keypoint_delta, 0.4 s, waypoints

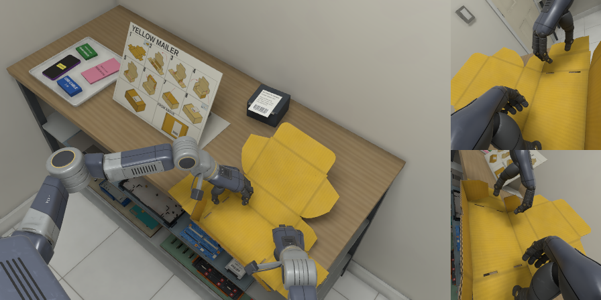R 145 1075 520, 3 99 17, -4 -16 99, 47, tips 15 16 124, 21 77 125, 4 78 125, -13 78 122, -28 80 109. L 15 1056 667, 0 100 1, -100 0 -2, 64, tips 15 -7 124, 21 -86 125, 4 -87 125, -12 -87 122, -27 -89 109. Base. Camera 2011, 0 78 63, 100 0 0

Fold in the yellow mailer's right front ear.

R506493452493502528537482527t500500500i500500500r500500500l500500500 L516539488501499537494500459t500500500i500500500m500500500r500500500l500500500 B500500500
